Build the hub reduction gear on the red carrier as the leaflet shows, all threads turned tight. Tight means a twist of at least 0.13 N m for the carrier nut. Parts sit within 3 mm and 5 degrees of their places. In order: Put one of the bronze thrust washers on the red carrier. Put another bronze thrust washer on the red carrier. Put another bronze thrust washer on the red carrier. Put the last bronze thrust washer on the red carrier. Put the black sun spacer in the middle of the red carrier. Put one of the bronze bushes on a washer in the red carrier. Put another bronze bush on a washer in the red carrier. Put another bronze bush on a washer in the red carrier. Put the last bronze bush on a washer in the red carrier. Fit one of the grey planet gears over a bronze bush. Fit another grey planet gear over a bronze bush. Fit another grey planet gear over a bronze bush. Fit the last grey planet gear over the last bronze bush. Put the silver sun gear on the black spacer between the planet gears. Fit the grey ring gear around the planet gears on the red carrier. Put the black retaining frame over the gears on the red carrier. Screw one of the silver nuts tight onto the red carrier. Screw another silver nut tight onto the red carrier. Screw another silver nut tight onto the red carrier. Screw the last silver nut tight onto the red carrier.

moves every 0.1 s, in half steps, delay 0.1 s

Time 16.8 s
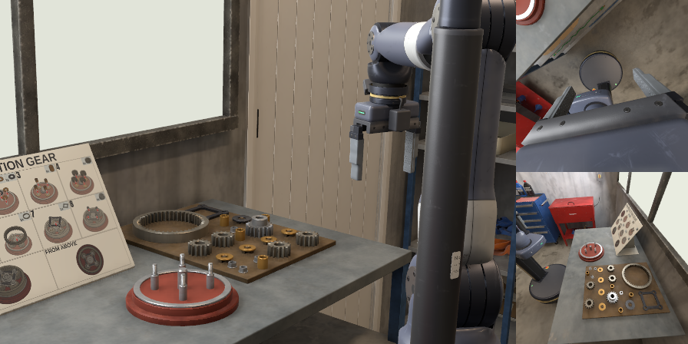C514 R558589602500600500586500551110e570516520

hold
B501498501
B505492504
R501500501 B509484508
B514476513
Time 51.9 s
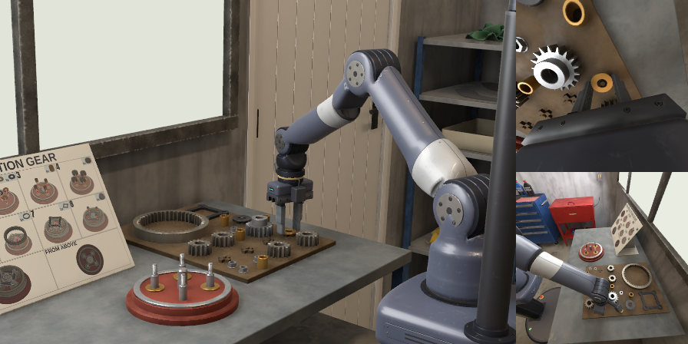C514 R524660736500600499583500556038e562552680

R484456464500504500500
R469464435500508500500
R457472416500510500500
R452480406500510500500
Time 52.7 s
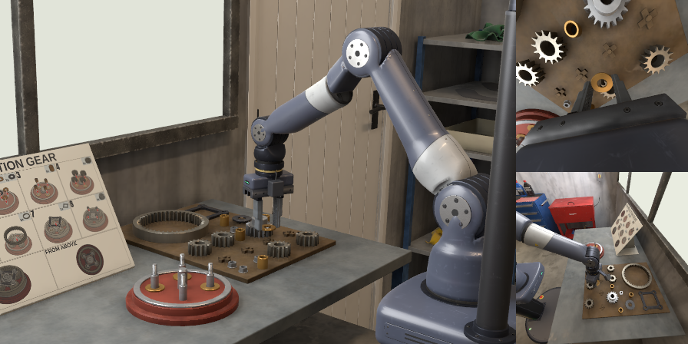C514 R507649703501600501589499545038e557539659

R454486405499510501500
R454486405500510500500
R455486406500510500500
R454486405497510500500
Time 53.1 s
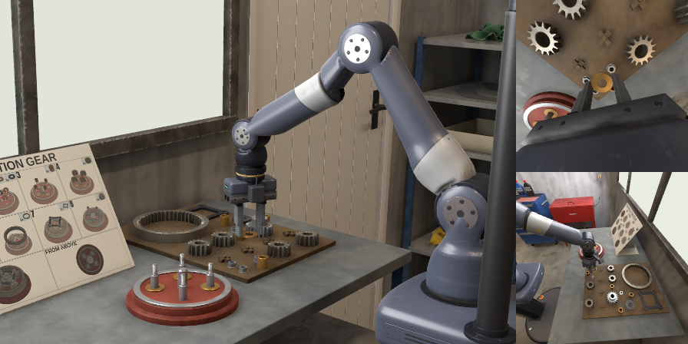C514 R497646682500600501593499538038e554536648

R454484405497510500500
R455484406500512500500
R454486405500512500500
R455486406499510501500
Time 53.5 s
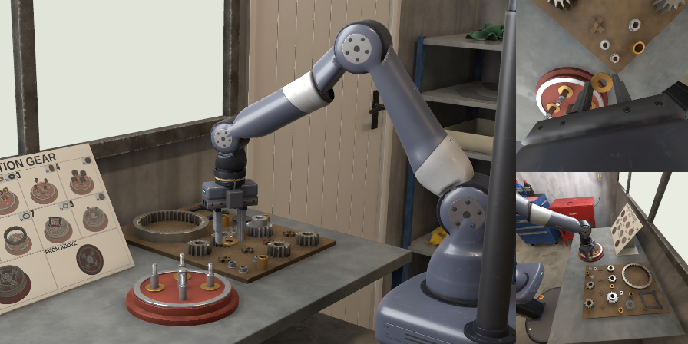C514 R486643661501600501596499529038e550535638

R455486406499510501500
R454484405499510501500
R455486406500510500500
R457488408500510500500
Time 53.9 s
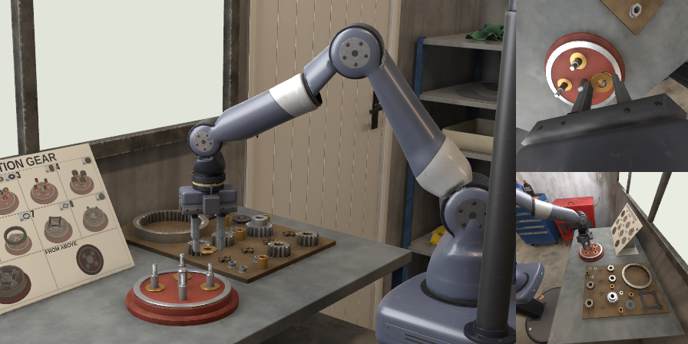C514 R476640640501600501598499522038e546537629

R458492412500510500500
R462496420499510501500
R477512450499506501500
R493524481
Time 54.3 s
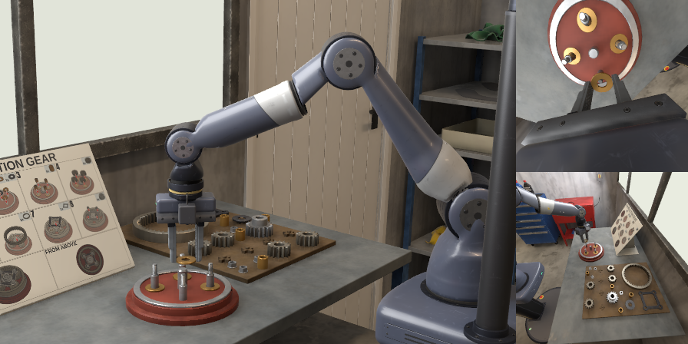C514 R467641624501600501599499515038e541541621

R500518500
R501504501
hold
hold
hold
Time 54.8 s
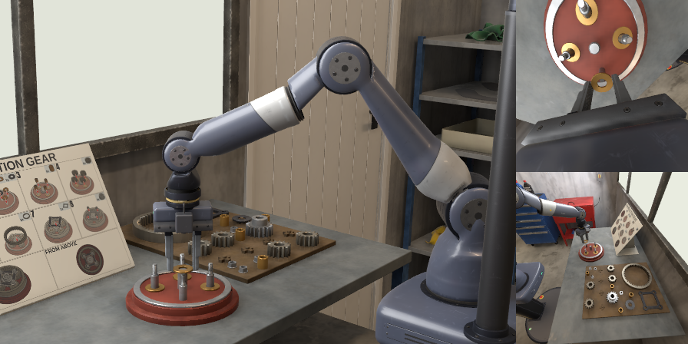C514 R467643623501600501599499515038e539542621

hold
hold
R503498503
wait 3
R503510500
R503524500
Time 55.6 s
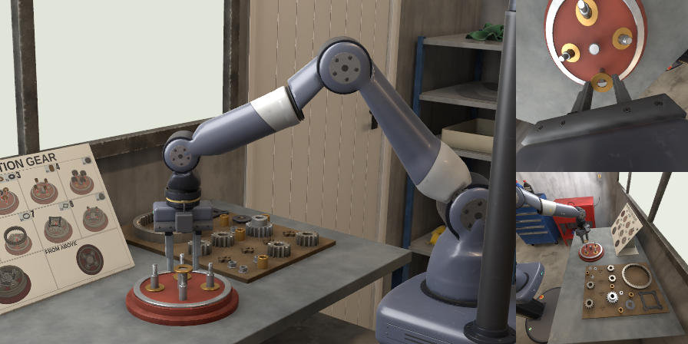C514 R467643624500600501599500515038e539542621

R504530501
R504532501
R503532500
R501532501
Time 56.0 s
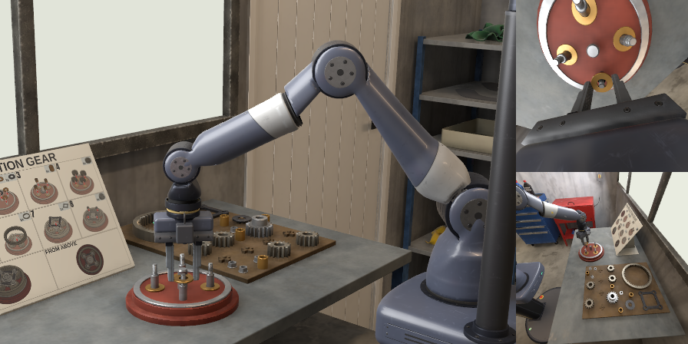C514 R468650624501600501599499515038e536545621

R503532500
R503528500
R503520500
R501512501
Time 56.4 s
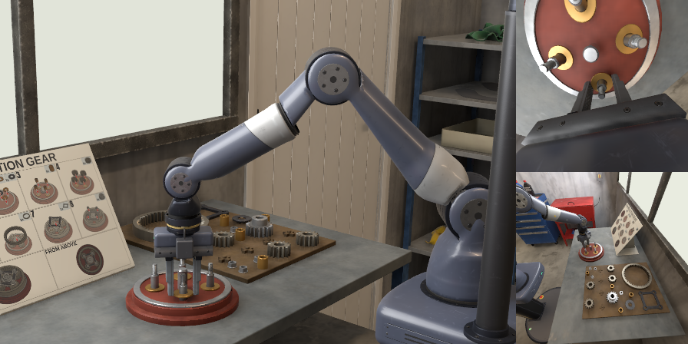C514 R467657624500600500599499515038e534548621

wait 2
R504498501
hold
R504498501500502500510
hold
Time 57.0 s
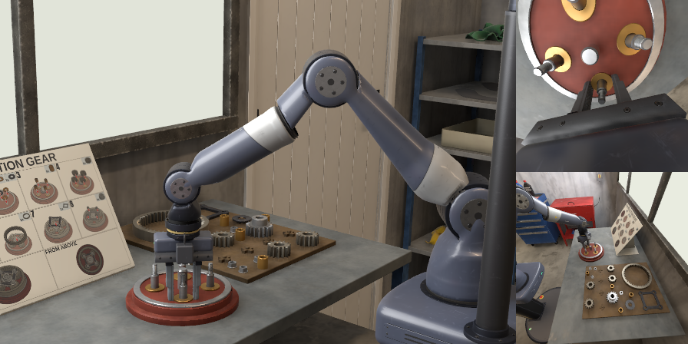C514 R467659624500600500599500515038e534548622

R501498501500500500500
hold
hold
R503498500
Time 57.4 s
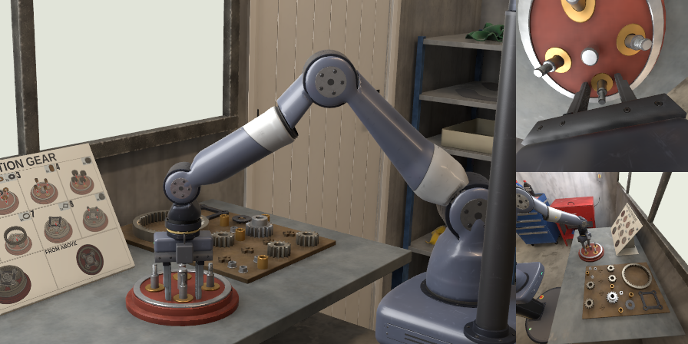C514 R467658624500600500599500515048e534548622

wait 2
R503478500
R503454503
R505428515
R508416534501502501518
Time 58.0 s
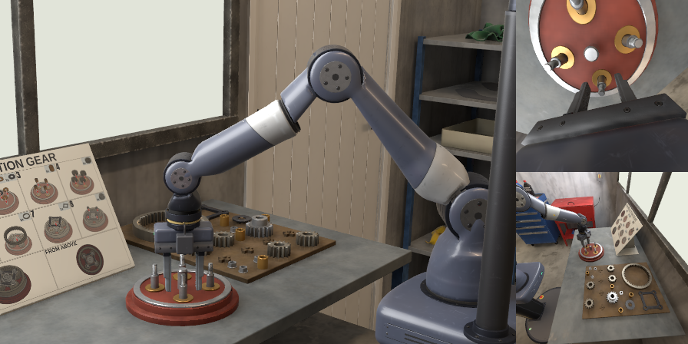C514 R468650625500600500599500515048e537544622

R512426559
R517448583503502500500
R520476598506504500500
R520494604506504500500
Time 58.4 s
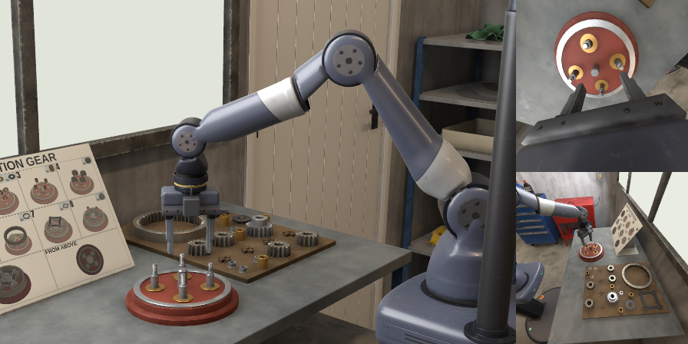C514 R471638641500600503599500513066e544539629

R523506604504504501500
R523508604504504501500
R521508605506504500500
R521508605506504500500
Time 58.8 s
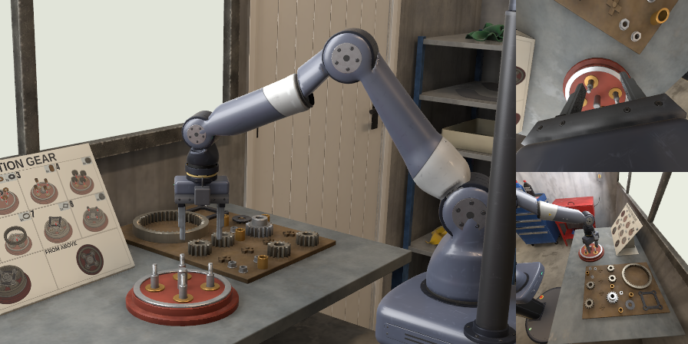C514 R475640664500600506600500510066e545540638

R523508604504504501500
R523510604504504501500
R523508604506504500500
R523508604506504500500
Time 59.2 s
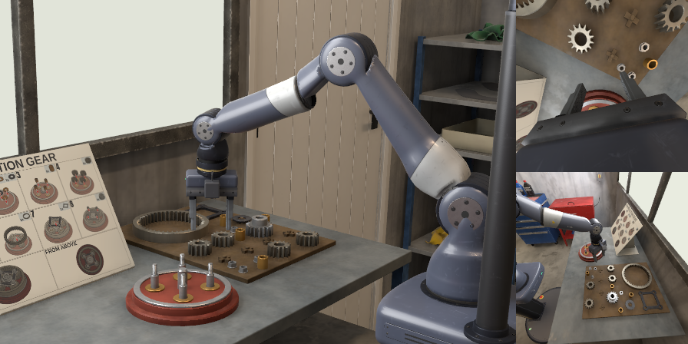C514 R479642687500600509600500507066e545543649

R523508601507504501500
R523508604507504501500
R523508604504504501500
R524508602504504501500
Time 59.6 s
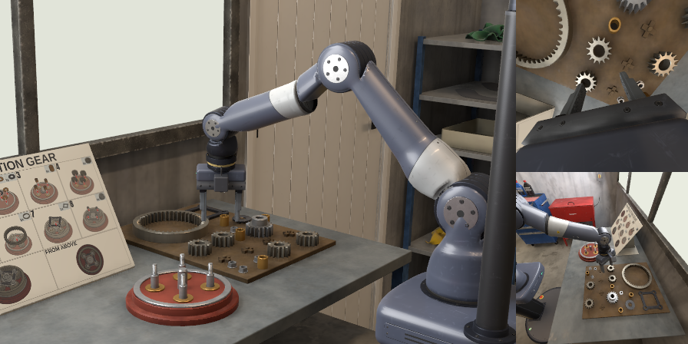C514 R484644710500599513600500503066e546549660

R524508602506504500500
R523508601506504500500
R523508601506504500500
R524506602506504500500
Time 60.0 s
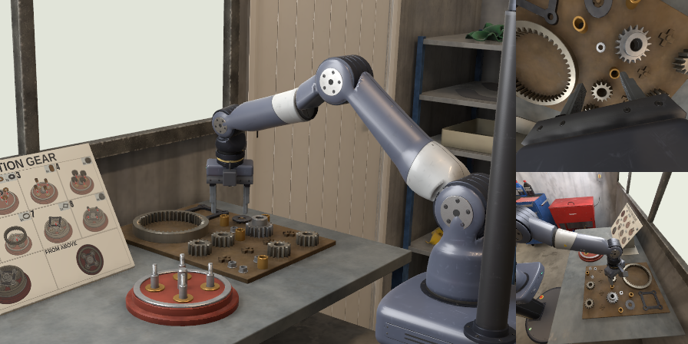C514 R488646733501599516600499500066e546558671

R524508602504504501500
R524510599506504503500
R524512594507504501500
R520516582506504500500
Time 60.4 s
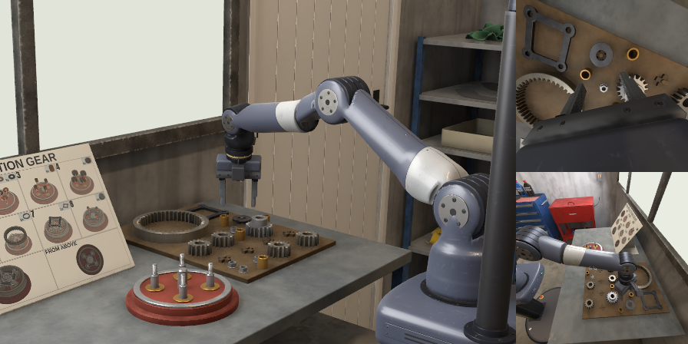C514 R493649755501598519600500497066e547571682

R513524552
R505528521
R500516503
R501506499
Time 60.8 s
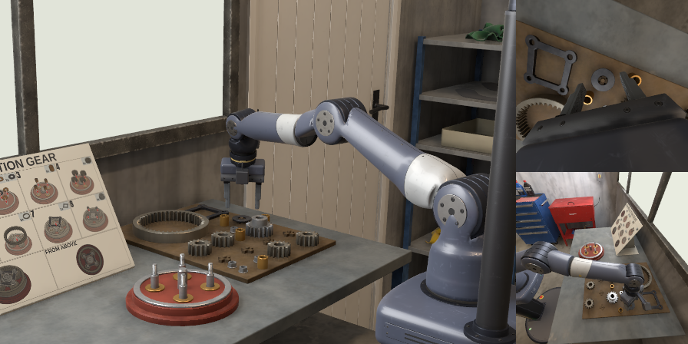C514 R494654762501598520600500496066e547580686

hold
hold
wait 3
R500498497
hold
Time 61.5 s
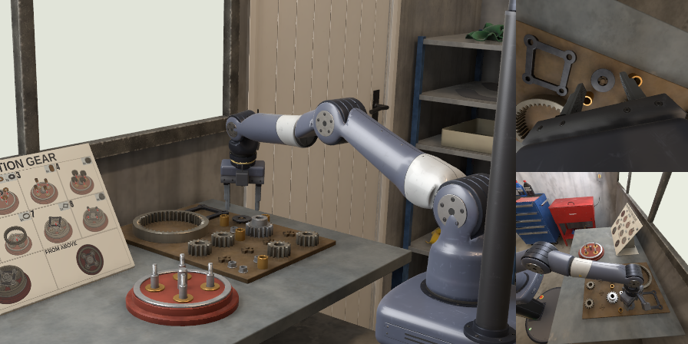C514 R494654762501598521600500496066e547580686

R501498496
hold
hold
R501514501
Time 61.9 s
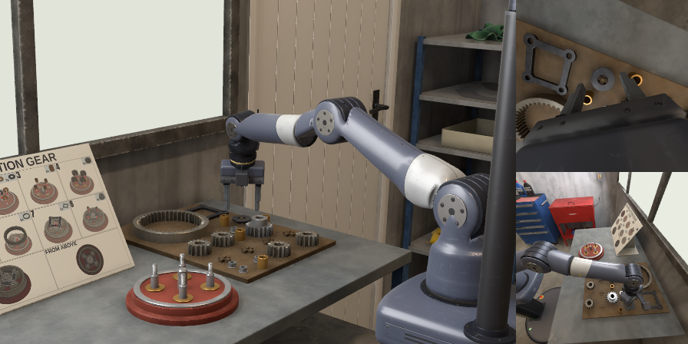C514 R494654761501598521600500496066e547580686

R500530503
R501530501500502500500
R503520500
R501510499
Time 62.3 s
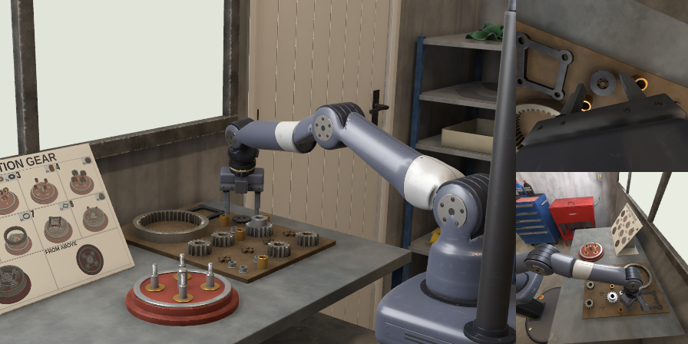C514 R494660762501598521600500495066e546583687

hold
hold
R503498500500500500460
R503498500500500500460
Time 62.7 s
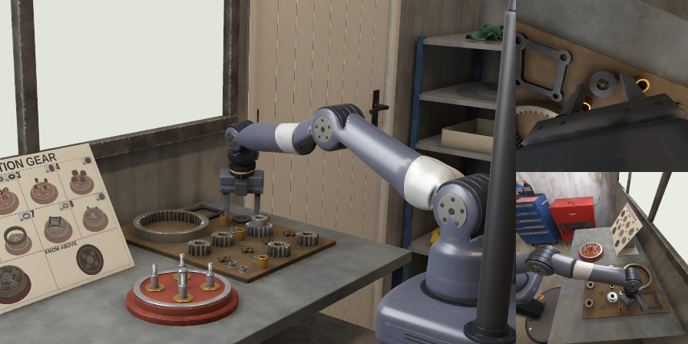C514 R494660762501598521600500495062e546584687

R501498499500500500460
R503498497500500500460
R501498499500500500490
R501498499500500500490
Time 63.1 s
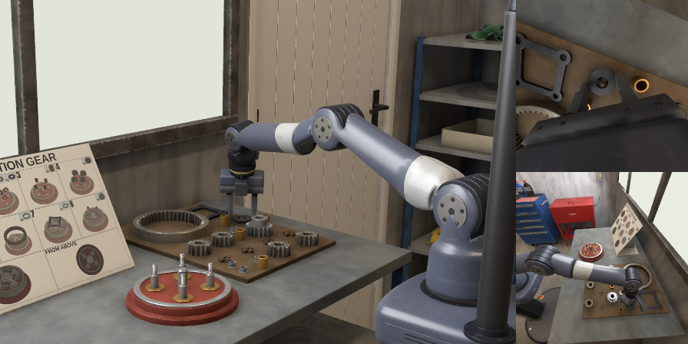C514 R494660762501598521600499495049e546584687

R501498499500500500490
hold
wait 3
R501478499
R501456493
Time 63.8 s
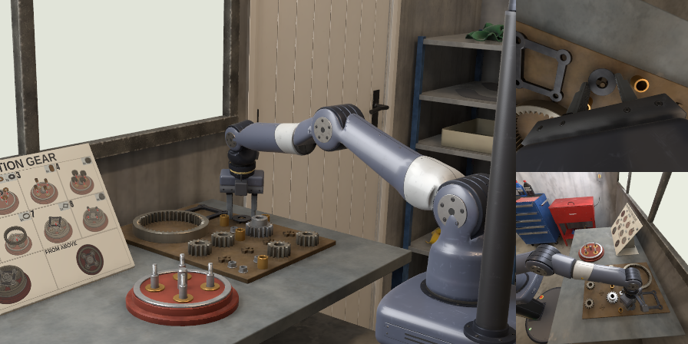C514 R494659762502598520600499495049e546583687

R496434475501502501500
R492426452500506500500
R484444424500510500500
R481474405500514500500
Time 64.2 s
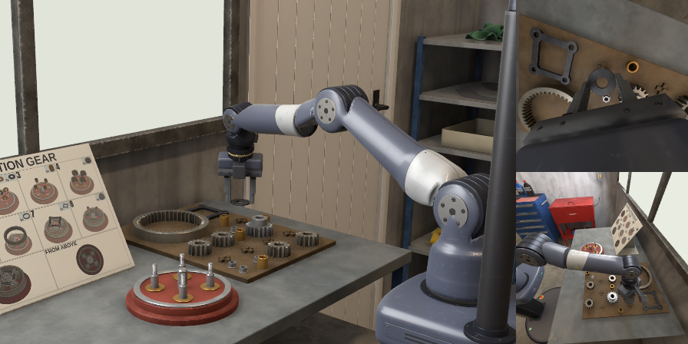C514 R492646752502598521600500491049e547568680

R477486394500516500500
R477490391500516500500
R477494394500514500500
R477494394497514500500
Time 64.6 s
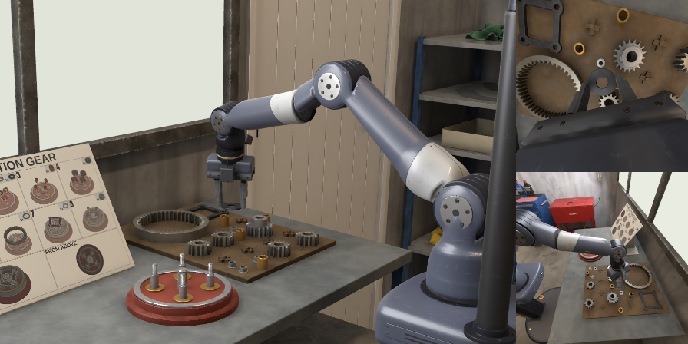C514 R487644729504598521598500480049e545555667

R478494392497516500500
R477492391500516500500
R477492394500514500500
R478494392500514500500
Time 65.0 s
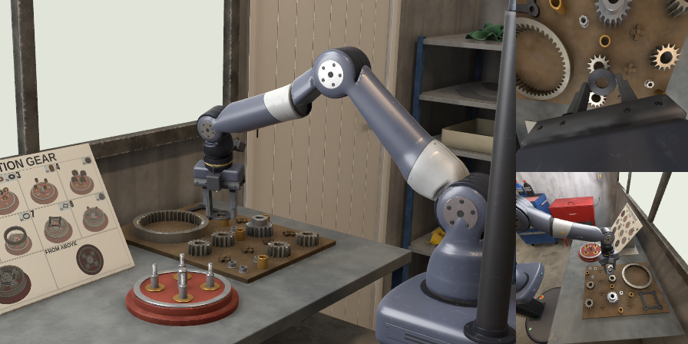C514 R482643705507598520595500469049e543548655

R478494392500516500500
R478494392499516501500
R477494391499514501500
R478494392499514499500
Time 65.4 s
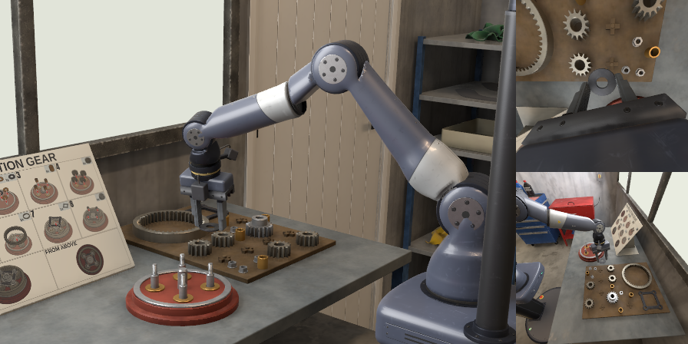C514 R476642681509598520591501458049e541545643

R478492392499516499500
R477494394499516501500
R479494395499514501500
R480494393500514500500
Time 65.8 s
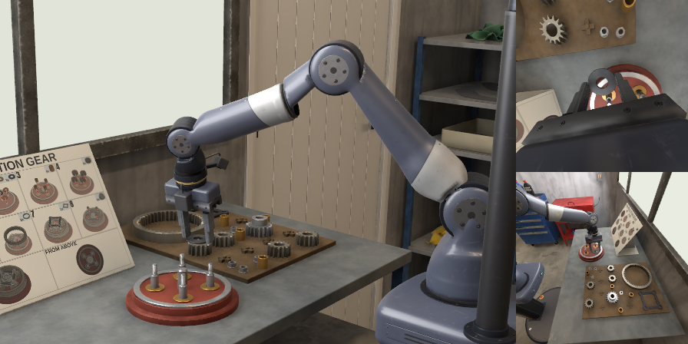C514 R471641658511598518585500447049e538545633

R480496396500514500500
R482502409500512500500
R488516444
R497528479499502501500
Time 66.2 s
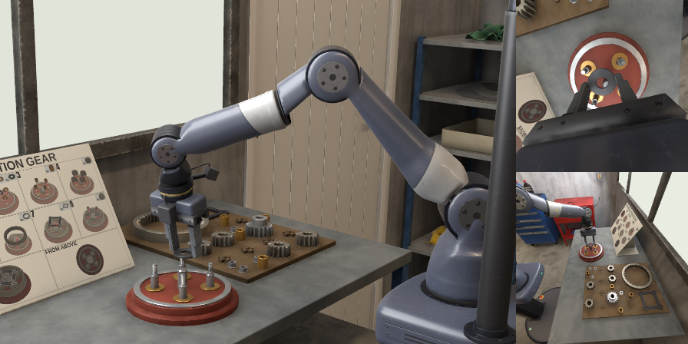C514 R467642639513598518580500441049e534547624

R503520497499502501500
hold
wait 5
R503498503
hold
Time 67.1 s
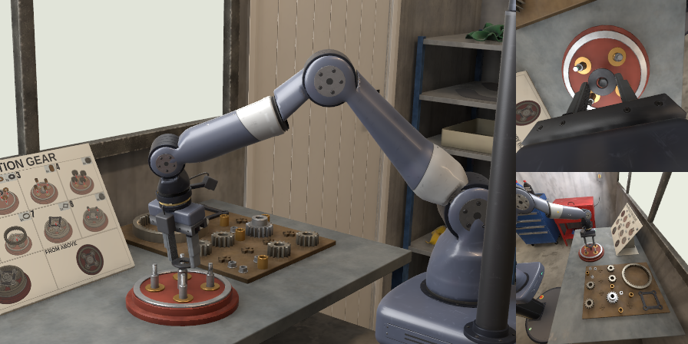C514 R467645638512598517580501440049e534548624

hold
hold
R500510497499500499500
R498524496
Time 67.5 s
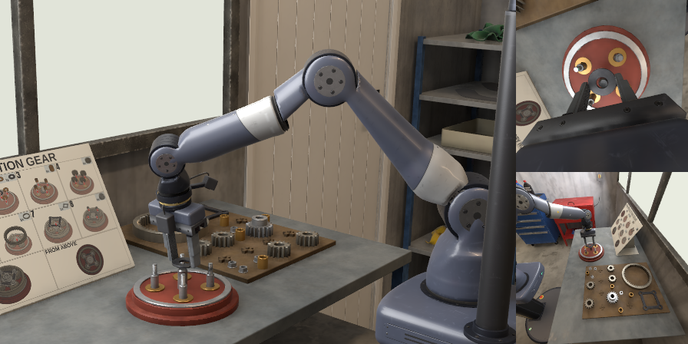C514 R467646638513598517580500440049e533549624

R500534497
R501536499
R504544504
R504538504
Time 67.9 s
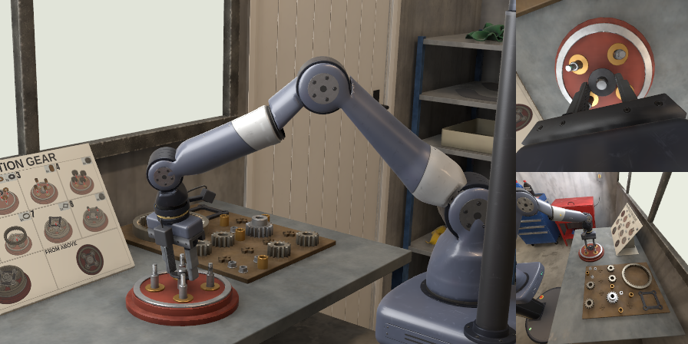C514 R466654637513598516580500440049e530553624

R504526504
R504516504
hold
hold
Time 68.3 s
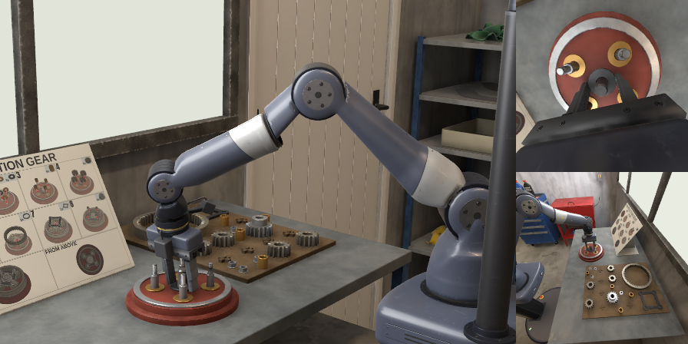C514 R466658638513598516580500440049e529554624

hold
R504502504500500500511
hold
hold
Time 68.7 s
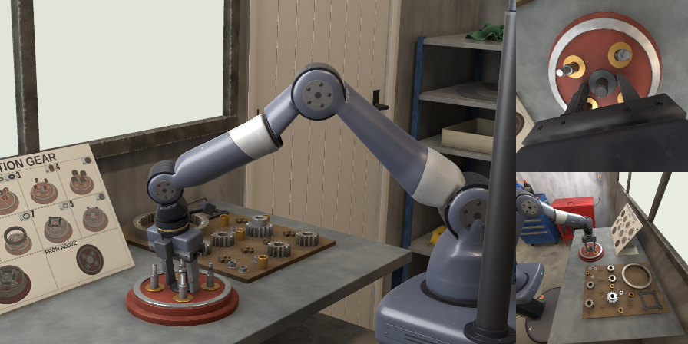C514 R466658638513598516580500440060e529554624

hold
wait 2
R501478501
R502454504
R504428517500494500500
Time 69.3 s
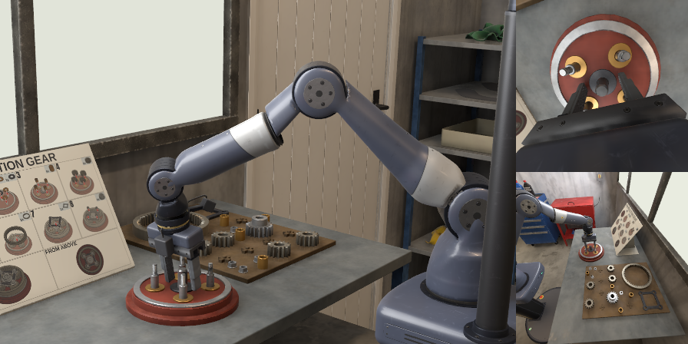C514 R466654638513598517580500440060e530552624

R508418536500486500478
R511436566500476500500
R513468590500466500500
R516490605500460500500
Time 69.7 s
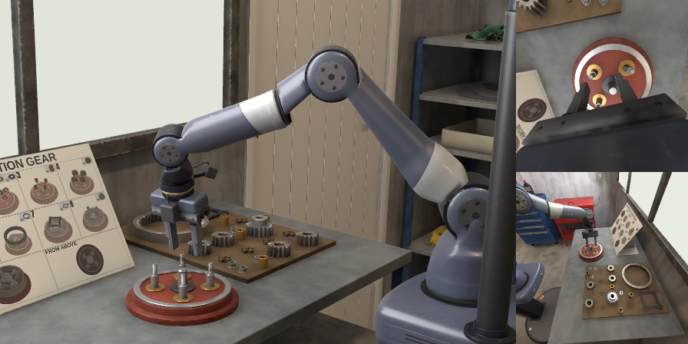C514 R468641651510598518589500455041e536546630

R516500608500458500500
R514504604500458500500
R514504604501458501500
R514504607501458501500
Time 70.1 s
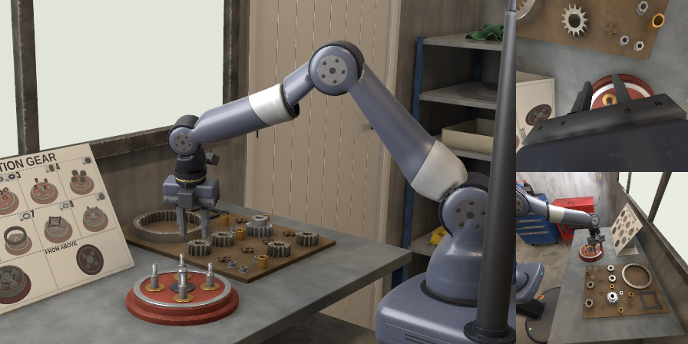C514 R470642675503598520599500485038e539545640

R514504607500458500500
R516504605500456500500
R517504604501456501500
R516504605501454501500
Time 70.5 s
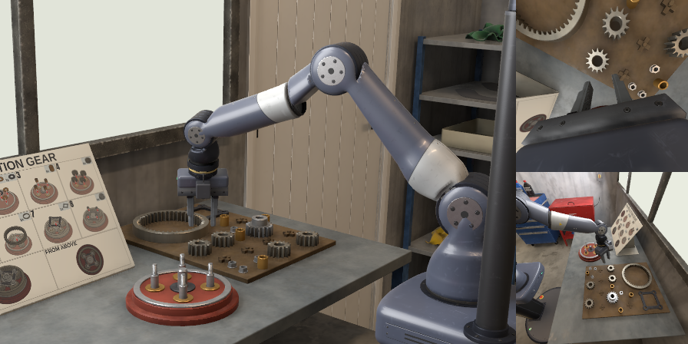C514 R473643698497598520598500518038e542548652

R516506603500454500500
R517506604500454500500
R518504602501454501500
R520504604501452501500
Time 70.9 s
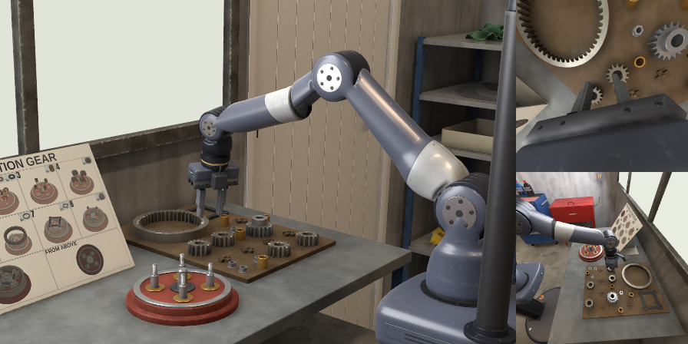C514 R476645721490598517586500551038e544554664

R521506602500452500500
R521506599501452499500
R522506598503452500500
R522508587501456501500
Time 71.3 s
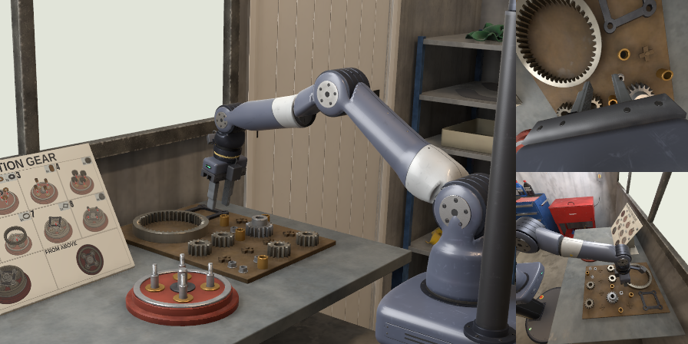C514 R481646743485598513562500578038e546566678

R518514573500464500500
R511524542500478500500
R505528515
R501516501
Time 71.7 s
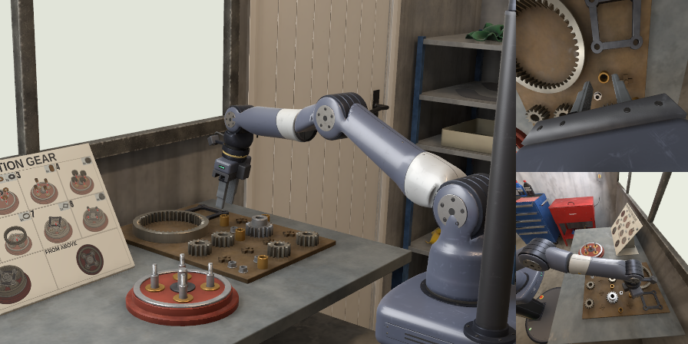C514 R483651754483598509547500588038e547578685

R501504499
hold
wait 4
R501498496
hold
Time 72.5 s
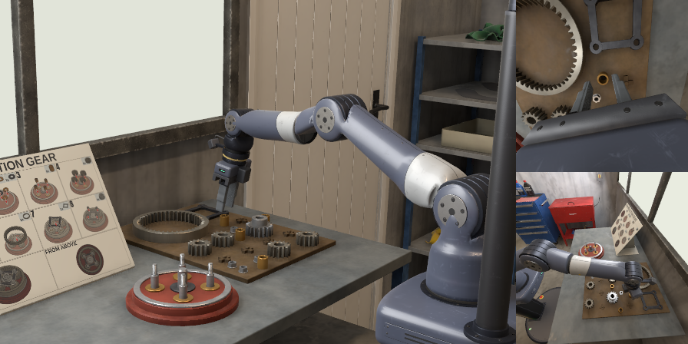C514 R483652754483598510548500588038e547578685

hold
hold
R501512501501498501500
R501526501
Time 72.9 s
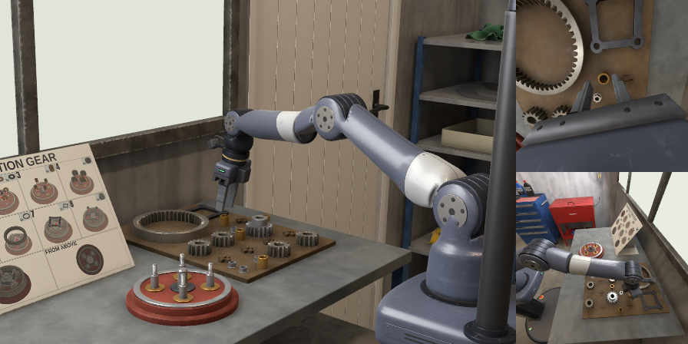C514 R483652754482598510547500588038e547578685

R501532499
R501532499
R501526499
R501516499
